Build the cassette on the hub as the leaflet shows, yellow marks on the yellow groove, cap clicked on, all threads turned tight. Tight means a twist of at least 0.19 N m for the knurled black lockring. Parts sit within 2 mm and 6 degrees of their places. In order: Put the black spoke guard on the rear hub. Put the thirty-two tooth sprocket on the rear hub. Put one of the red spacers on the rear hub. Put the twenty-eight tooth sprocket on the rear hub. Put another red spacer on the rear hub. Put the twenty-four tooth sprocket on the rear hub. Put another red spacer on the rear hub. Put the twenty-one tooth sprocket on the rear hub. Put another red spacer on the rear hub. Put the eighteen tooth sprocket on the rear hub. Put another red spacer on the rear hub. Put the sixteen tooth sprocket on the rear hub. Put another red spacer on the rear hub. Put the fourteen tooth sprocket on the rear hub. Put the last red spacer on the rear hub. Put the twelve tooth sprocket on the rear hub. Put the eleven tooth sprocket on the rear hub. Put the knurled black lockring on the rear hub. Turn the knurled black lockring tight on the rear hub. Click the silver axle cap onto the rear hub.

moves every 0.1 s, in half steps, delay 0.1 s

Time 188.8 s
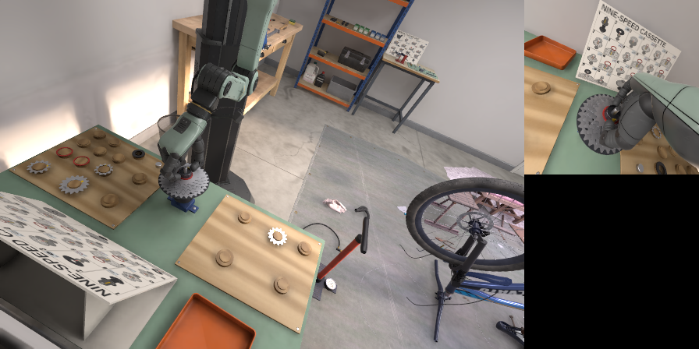C543 R480626369511599490439498421021t522528629i523583631m508553581r487549573e510599480

Rt500495500i499505500m500500503r500499503
Ri499505500m500499506r500499505
Rt500498500m500499506r500499505
Rm500500505r500500504
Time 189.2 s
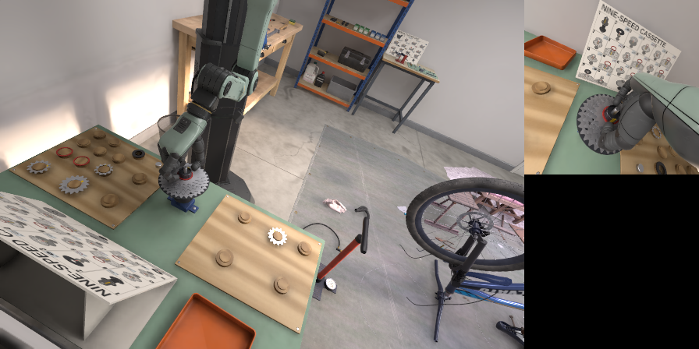C543 R480626369511599490439498421028t522524629i522588631m508552586r487548577e510599480

R500492500
R502478501
R500468500m500500501r500500501
R500468500
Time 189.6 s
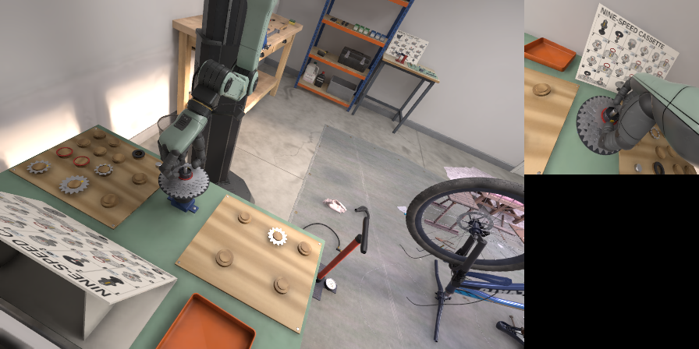C543 R480622369511599489439498421028t522524629i522589631m508553589r487548579e510599478

R500474500
hold
hold
hold
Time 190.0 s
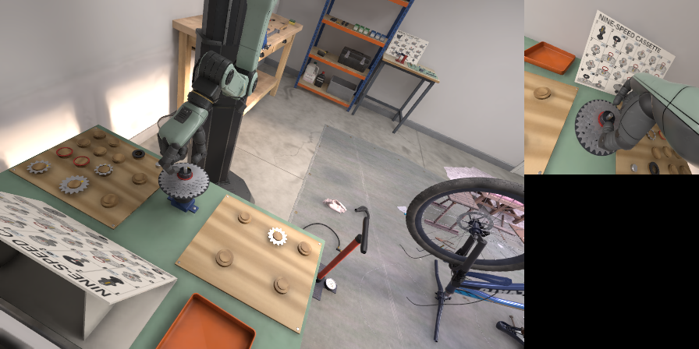C543 R480619369511599490439498421028t522524629i522589631m508553589r487548580e509599477

hold
Rt500499501i500501502
Rt500494509i498508511
Rt500482518i498522518
Rt501470517i498529515
Rt499472510i500522507
